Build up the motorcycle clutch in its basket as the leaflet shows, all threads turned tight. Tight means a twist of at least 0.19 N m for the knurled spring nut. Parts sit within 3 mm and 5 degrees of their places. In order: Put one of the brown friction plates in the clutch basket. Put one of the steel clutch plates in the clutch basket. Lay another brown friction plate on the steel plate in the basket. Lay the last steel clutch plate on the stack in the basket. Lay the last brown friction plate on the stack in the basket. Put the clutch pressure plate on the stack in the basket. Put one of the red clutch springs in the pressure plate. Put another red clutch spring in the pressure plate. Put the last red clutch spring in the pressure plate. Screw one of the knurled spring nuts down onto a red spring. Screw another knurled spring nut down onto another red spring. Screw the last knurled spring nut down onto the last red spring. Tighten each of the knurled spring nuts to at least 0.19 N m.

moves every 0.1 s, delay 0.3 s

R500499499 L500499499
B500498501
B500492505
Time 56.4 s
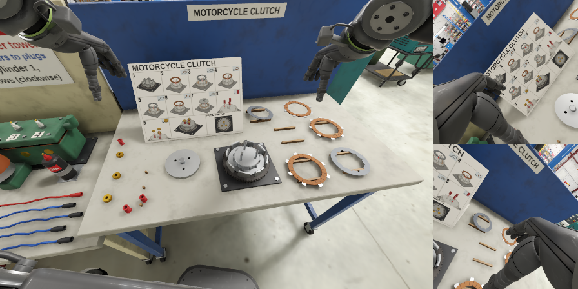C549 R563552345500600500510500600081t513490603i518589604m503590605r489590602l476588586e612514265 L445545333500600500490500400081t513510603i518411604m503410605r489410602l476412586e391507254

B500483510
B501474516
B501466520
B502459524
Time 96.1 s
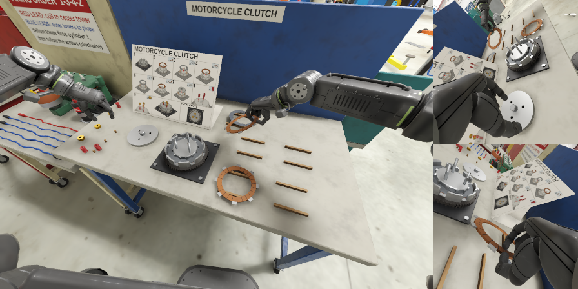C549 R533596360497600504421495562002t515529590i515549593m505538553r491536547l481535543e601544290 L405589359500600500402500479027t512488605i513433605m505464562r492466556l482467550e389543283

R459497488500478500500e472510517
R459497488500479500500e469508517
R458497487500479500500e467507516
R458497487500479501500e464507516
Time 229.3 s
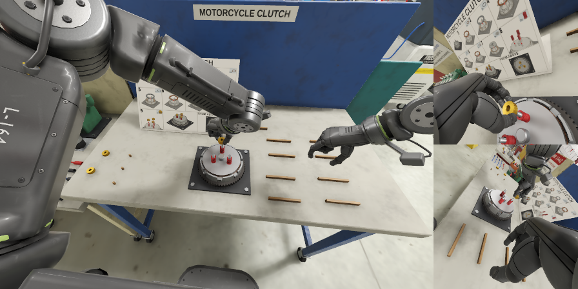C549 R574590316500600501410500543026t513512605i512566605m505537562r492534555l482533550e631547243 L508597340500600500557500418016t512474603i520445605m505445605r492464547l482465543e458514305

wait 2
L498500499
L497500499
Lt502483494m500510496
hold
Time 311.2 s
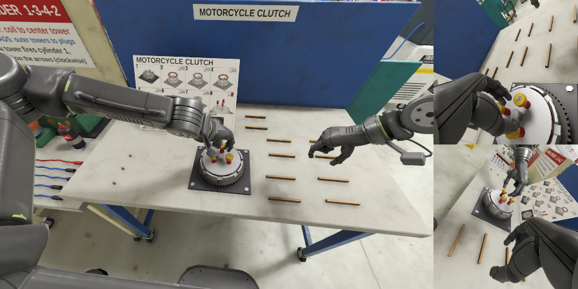C548 R575590316500600500410500543026t513512605i512566605m505537562r492534555l482533550e631547243 L503598330500600500426501433031t513482604i520439606m505439605r491467555l482467550e413534304

hold
hold
hold
hold
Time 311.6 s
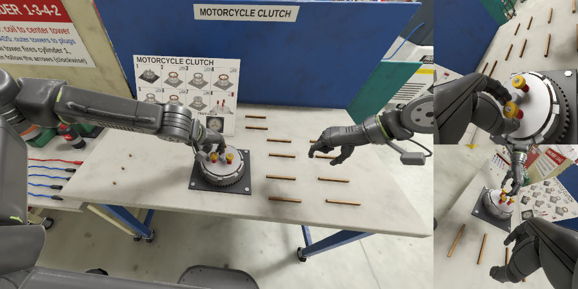C549 R575590316500600500410500543026t513512605i512566605m505537562r492534555l482533550e631547243 L500603330500600500426500433031t513482604i520439606m505439605r491467555l482467550e411537303

L499499499500501500500t500496500i500506500m500505500
Lt500490500m500510500
L498499499500503500500i500506500m500507500
L498499498500507500500t500496500i500506500m500505500
L498500498500521500500t500496499i499504499m500503499
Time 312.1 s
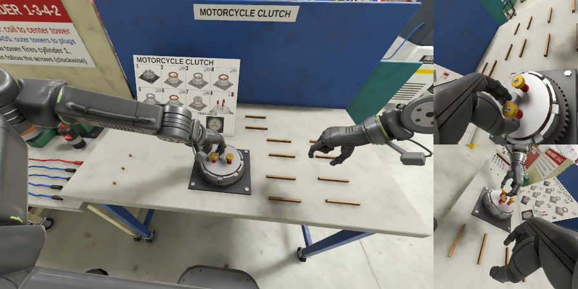C549 R575590316500600500410500543026t513512605i512566605m505537562r492534555l482533550e631547243 L500603330500600500426500433027t513481604i520442606m505441605r491467555l482467550e411537303

L498501498500537501500t501484494i498509497m499509496r500499498l501500499
L498500499500547500500t502474489i498514495m499514493r500500497l501500498
L499499499500551499500t502475489i498516494m500515493
L500499499500553499500t500475488i498517493m500515493r500500498l501500498
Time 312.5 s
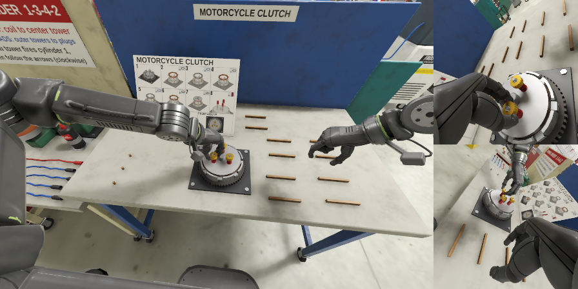C549 R575590316500600500410500543026t513512605i512566605m505537562r492534555l482533550e631547243 L500603330499600500416499446018t513475604i520445606m505445606r491467555l482467550e410536302

L500499498499554499500r500500498l501500498e515531514
L500498497499541498500t497475489m500513494r500500498
Lt494478491i497516495m501511495r500500498l500500498
L499498496500508499500i497514495r500500498l500500498
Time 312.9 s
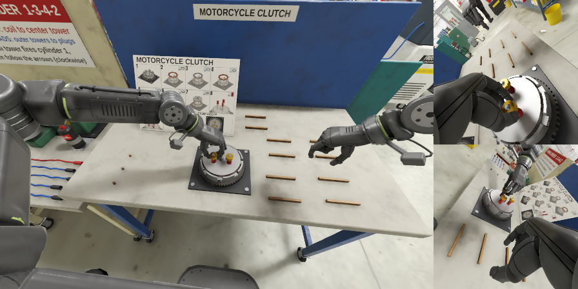C549 R575590316500600500410500543026t513512605i512566605m505537562r492534555l482533550e631547242 L500603330498600501400498507014t518473604i520445605m504448604r491466552l482467547e412544305

Lt492477490r500500498
L499499498t492478491i498512496m501511495r500499498l500499498
Lt494482493i499510497m501510496
Lt497492498i500504499m501504499r500499500l501500500
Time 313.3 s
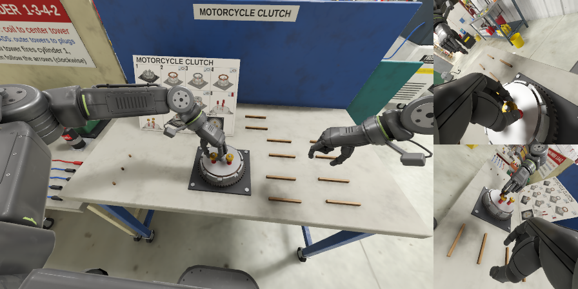C549 R575590316500600500410500543026t513512605i512566605m505537562r492534555l482533550e631547242 L500603329500600500406500534014t518473604i519447605m504447605r492467550l482467545e414547306

Lt501500500i500499500m499500500r500501501l500501501
Lt500501500m499499500r500501501
Lt500501500i500498500m500498500
Lt499502500i500498500m500498500
Lt499504500i500496500m500496500r500500501
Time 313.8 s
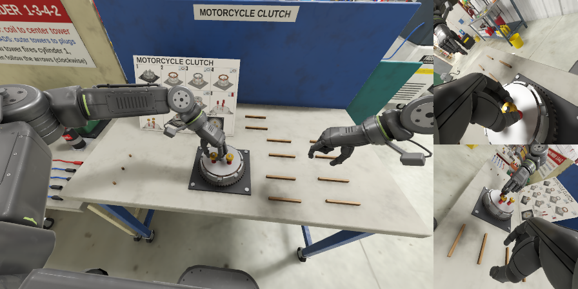C549 R575590316500600500410500543026t513512605i512566605m505537562r492534555l482533550e631547243 L500603330500600500406500534017t518475604i520446605m503446605r492466549l482467544e414547306

Lt497506500i500495500m501494500r500500503l500500502
Lt496505500m501496500l501500503
Lt496503500m502498500l501501503
L499499499500498500500t497501500r500500502
L499500499501483500500l500500501e493490495
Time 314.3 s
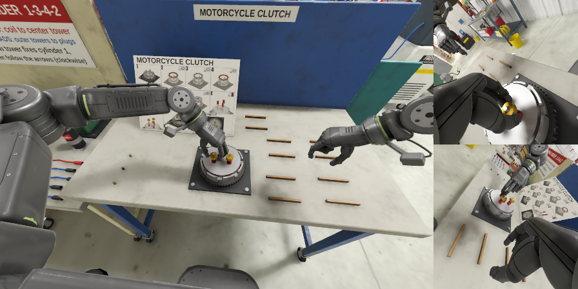C549 R575590316500600500410500543026t513512605i512566605m505537562r492534555l482533550e631547243 L500603330500600500406500534027t517480604i519441605m504440605r492467551l482467546e414547307

L499500500501464500500r500500502l500500501
L499499499501452500500l500500501
L499498498500450499500l500500501
L499498497500450499500r500499501e498475493
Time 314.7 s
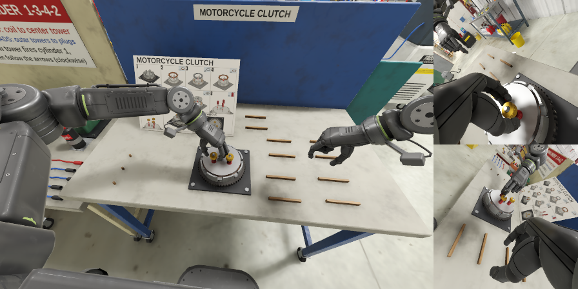C549 R575590316500600500410500543026t513512605i512566605m505537562r492534555l482533550e631547243 L500604330500600500403500522030t513482604i519440605m505440605r492467553l482468548e412544305

L500499498499448499500l500500501
L502493502500455499500
L506483508501471499500l500499501
L511479516
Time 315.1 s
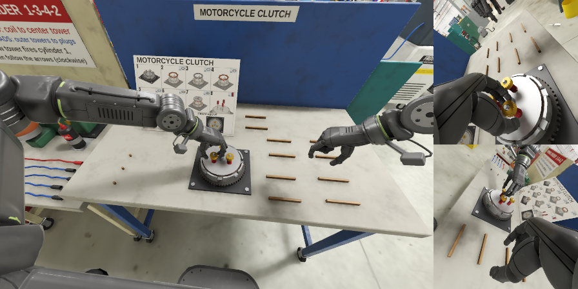C548 R575590316500600500410500543026t513512605i512566605m505537562r492534555l482533550e631547243 L499603329499600500408499461030t513482604i519440605m505440605r492467555l482468549e410535302

L519485525
L521498528
L515513520
L506519510e511510508
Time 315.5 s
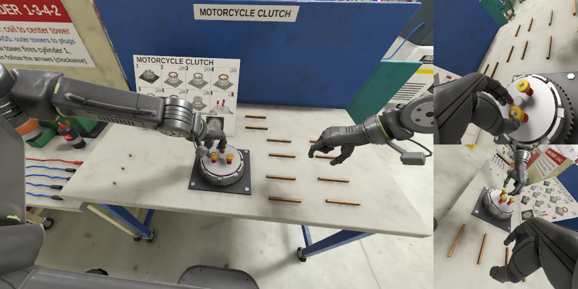C549 R575590316500600500410500543026t513512605i512566605m505537562r492534555l482533550e631547243 L502598333499600500426500433030t513482604i519440605m505440605r492466555l482467550e415532304

L500514502
L499506499
hold
hold
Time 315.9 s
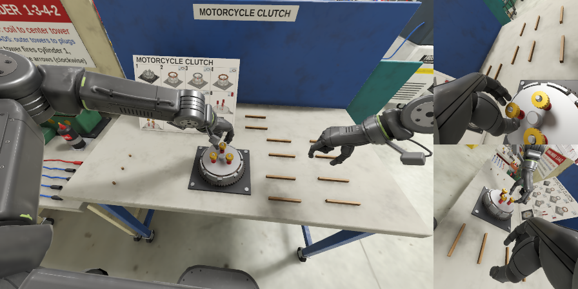C549 R575590316500600500410500543026t513512605i512566605m505537562r492534555l482533550e631547243 L507602340499600500426499433030t513482604i519440605m505440605r492466555l482467550e420535307

hold
Lt499495500i500504500m500505500
L499499499t499490500i500510500
Lt500495500m500505500
Lt500496500i500502500m500505500
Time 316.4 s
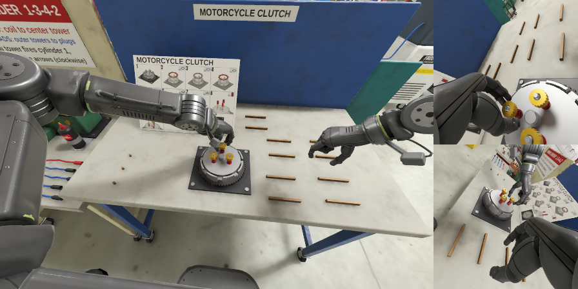C549 R575590316500600500410500543026t513512605i512566605m505537562r492534555l482533550e631547243 L507603340499600500426500433030t513482604i519440605m505440605r492466555l482467550e420535308

Lt501496499i500503499m500503499
Lt502483495i499509497m500507497r500500498l500500498
Lt503473489i498514495m499512494
L499499499t502478492i498512496m499510496r500500497l501500498
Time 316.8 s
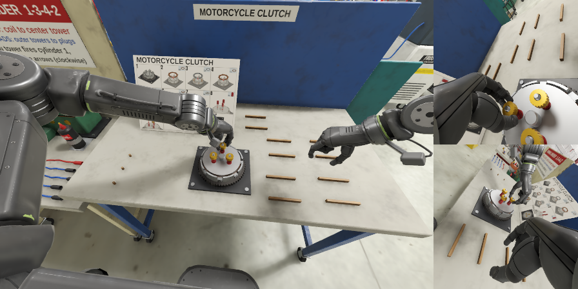C549 R575590316500600500410500543026t513512605i512566605m505537562r492534555l482533550e631547243 L507603340499600500426500433019t512476605i520445606m505445606r492466555l482467550e420535308

Li498512496m499511496l501499498
L498499499t504476491i498514496m500512495r500500498
Lt505474489i498515495m500513494r500500498l500500498
Lt504480493i498511497m500510496r500500498l500500498
L497499498500507500500t503482493r500500498
L497499498500520500500t503483494i497510497m500509497r500500498l500500498
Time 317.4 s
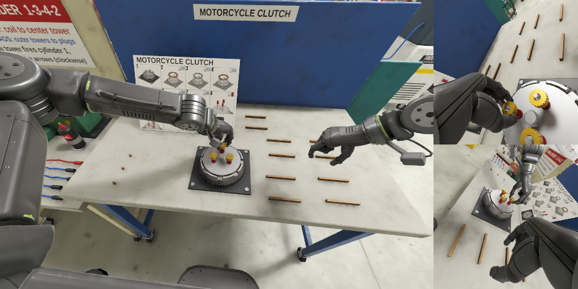C549 R575590316500600500410500543026t513512605i512566605m505537562r492534555l482533550e631547243 L507603340499600500426500433016t512474604i521446605m505445605r492466551l482466547e420535308

L497499499500531500500t503482493i497512496m500510496r500500498
L498499499500535499500t502481493i498514495m500511495r500499498l500500498
L498499499500535499500t501479492i498516495m500512495
L498499499500535499500t499479491i498516494l500499499
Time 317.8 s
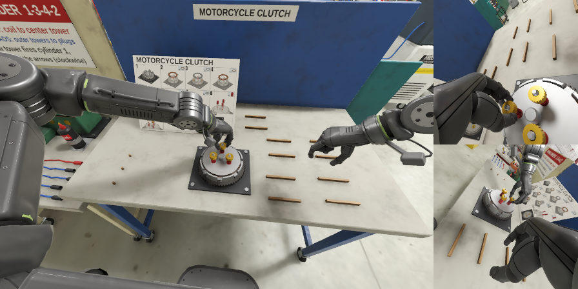C549 R574590316500600500410500543026t513512605i512566605m505537562r492534555l482533550e631547243 L507603340499600500414499449016t514473604i520445606m505445605r492466549l482466544e419535307

L499499498500533499500t497479491r499499499
L499499498499531499500i497517494
L499499498499525499500
L498498498500515500500t495478491r500499499
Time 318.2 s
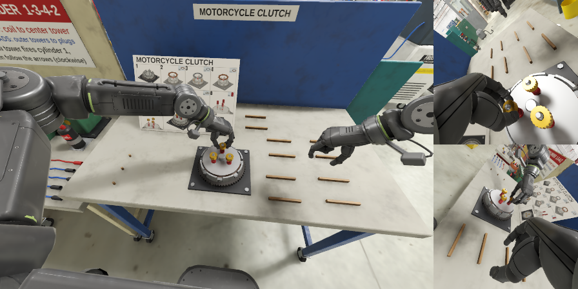C549 R574590316500600500410500543026t513512605i512566605m505537562r492534555l482533550e631547242 L507603340500600500401500489015t517473604i520444606m505446605r492465548l482465543e418543308

L498499497500507500500
hold
Lt493479491
hold
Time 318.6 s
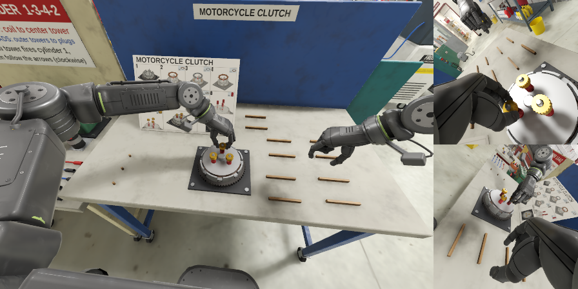C549 R574590316500600500410500543026t513512605i512566605m505537562r492534555l482533550e631547242 L507603340500600500401500511015t517473604i519444606m505447605r491464547l482465543e420548309

Lt496488496i499509497m500506498
L498499498t500499500i500501500m500501500
Lt501501500i500499500m500499500
Lt500502500i500499500m500499500
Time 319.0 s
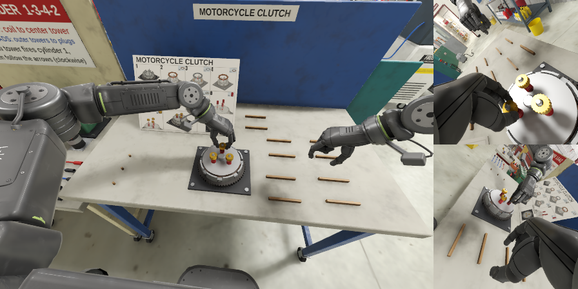C549 R574590316500600500410500543026t513512605i512566605m505537562r492534555l482533550e631547242 L507603340500600500401500511016t517473604i519444606m505446605r492464547l482465543e420548309

Lt500502500i500499500m500498500
Lt500503500i500498500m500498500
L499499498t498506500i500496499m501495499r500500501l500501502
Lt497506500i500497499m501495499r500502505l500502504
Lt496504500i500499499m501495499r500501504l500501503
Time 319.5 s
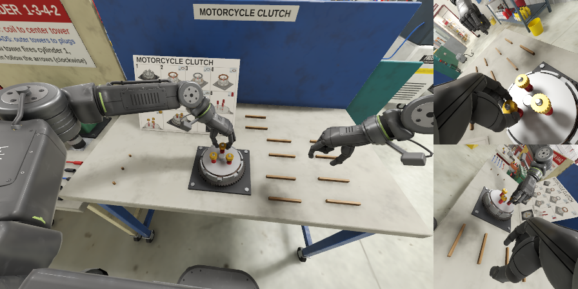C549 R575590316500600500410500543026t513512605i512566605m505537562r492534555l482533550e631547242 L507603341500600500401500512021t517475604i520441606m504443606r492464547l482465543e420548309

Lt497502500m501499500r500503504
L499500499500493500500i500501500r500502503l501500501e499493499
L499500499500478500500
L499499499501464500500m500501500r500500502l500500501
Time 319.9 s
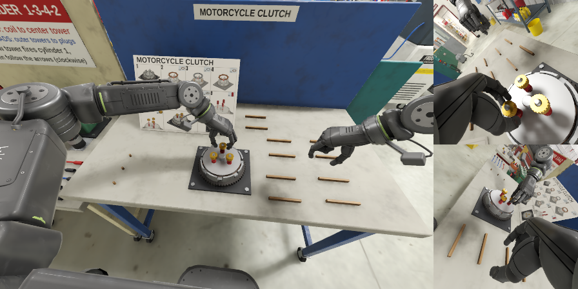C549 R575590316500600500410500543026t513512605i512566605m505537562r492534555l482533550e631547243 L507603340500600500401500512030t514481604i520439605m505438605r492465551l482467546e420548310

L499498499501457500500l500500501
L499498498500456499500l500500501
L500499498500455499500r500500501l500500501
L501494496500462499500l500500501
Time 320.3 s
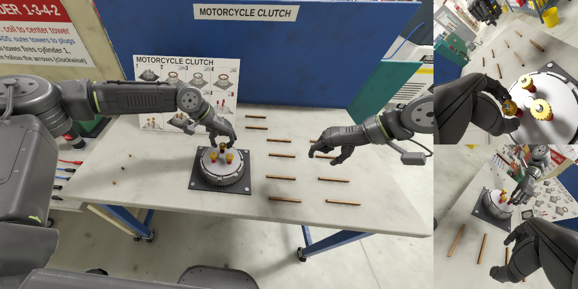C549 R575590316500600500410500543026t513512605i512566605m505537562r492534555l482533550e631547243 L507603341499600500402499482030t513482604i520439605m506439605r492467553l482467547e418539308

L504484492500477499500r500499501l500500501e507482498
L507480482500490499500l500500501
L512486470r500499501
L514499466l501500501
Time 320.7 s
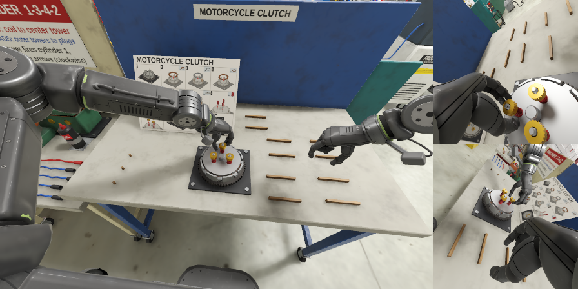C549 R575590316500600500410500543026t513512605i512566605m505537562r492534555l482533550e631547243 L507602340500600500423500437030t513482604i520439605m506439605r492467554l482467548e421531307

L510513475
L504519488
L500514496
hold
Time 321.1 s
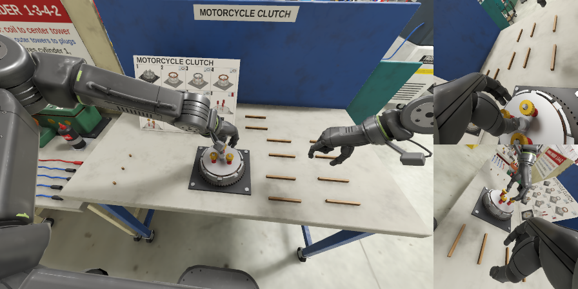C548 R575590316500600500410500543026t513512605i512566605m505537562r492534555l482533550e631547243 L511599330500600500426500433030t513482604i520439605m506439605r492466555l482467549e424529307

hold
hold
hold
L501499498t499496500i500504500m500504500
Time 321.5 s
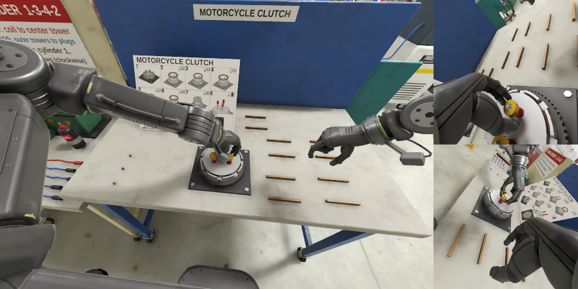C549 R575590316500600500410500543026t513512605i512566605m505537562r492534555l482533550e631547243 L512603329500600500426500433030t513482604i520439605m506439605r492466556l482467550e424532308

L502499498t499491500i500510500m500510500
L501499497t500496500i500501500m500501500
Lt501487496i499506498m499506498r500500498l500500499
L498499497t503477491i499510496m499510495l500500498
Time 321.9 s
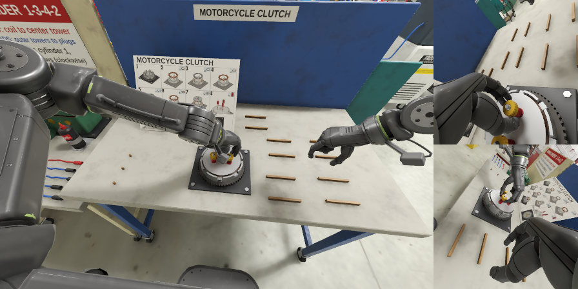C549 R575590316500600500410500543026t513512605i512566605m505537562r492534555l482533550e631547243 L513603328500600500426500433023t513478604i520443605m506443605r492466556l482467550e424532308

L498499498500502500500t503472488i498515495m499514494r500500497
L498499499500514500500t502478491i499512496m500513495l500500498e497494497
L498499499500528500500t501483494i499510497m500512496r500500498l501500498
L498499500500535499500t501482493i499511497m500512495r500500498
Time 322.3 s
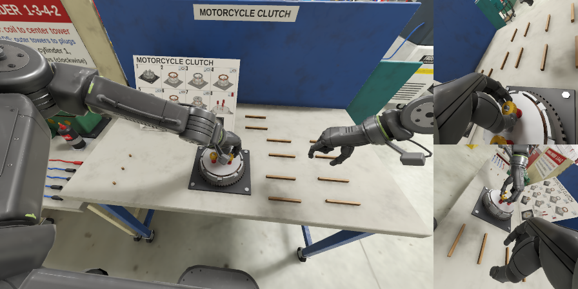C549 R575590316500600500410500543026t513512605i512566605m505537562r492534555l482533550e631547243 L513603328500600500425500433016t513473603i520445605m505444605r492466554l482467548e424532308

L498499500501536499500t500479491i498512496m499514494r500500498l500500498
L498499499501534499500t500476489i497514495r500500498l500500498
L499499499501533499500t498475489i497516495m500514494r500500498
L499499499500532499500m501513494r500500498l500499498
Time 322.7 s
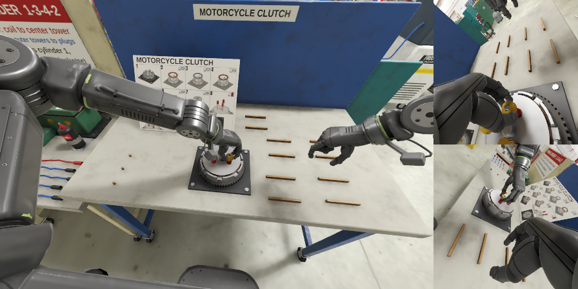C549 R575590316500600500410500543026t513512605i512566605m505537562r492534555l482533550e631547242 L512603328500600500406500465015t516473603i520444605m505445604r492466551l483467546e423529307

L499498498500528499500t496476489r500499498
L499498498500519499500
Lt494476489i499517494l500499499
hold
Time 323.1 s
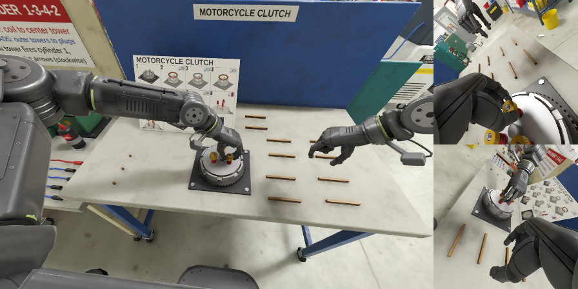C549 R575590316500600500410500543026t513512605i512566605m505537562r492534555l482533550e631547242 L512603328500600500400500504014t518472603i519444605m504446604r492466549l482466544e421539309

Lt492476489m501512494r499499499
L499498497500501500500
hold
Lt492476488i497516494r500499499
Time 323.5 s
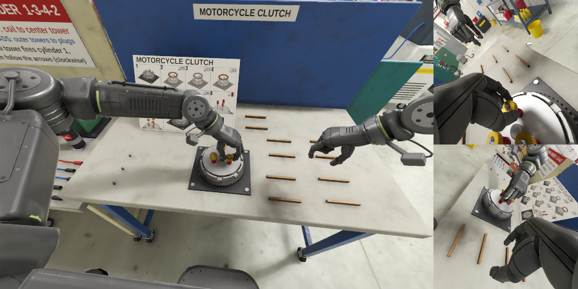C549 R575590316500600500410500543026t513512605i512566605m505537562r492534555l482533550e631547242 L512603328501600500401501511014t518472603i520444605m504447605r492465548l482465543e421542309

Lt497482493i498512496m500509496
Lt497494498i499504499m500503499
Lt501500500i501500500m500499500r500501500
Lt500501500i501499500m500499500
Lt500501500i501498500m501498500
Lt500502500i500497500m500498500
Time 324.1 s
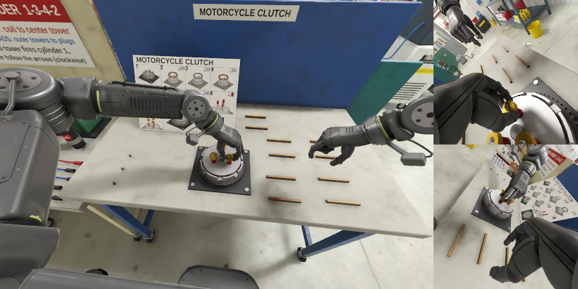C549 R575590316500600500410500543026t513512605i512566605m505537562r492534555l482533550e631547242 L512603328501600500401501512016t517473604i520444605m504446605r491464547l482465543e421542309

Lt499505500i500496500m501496499r500500501l500500501
Lt497506500i499498500m501496499r500501503
Lt496505501m501497500l500502504
Lr500501505l500501503
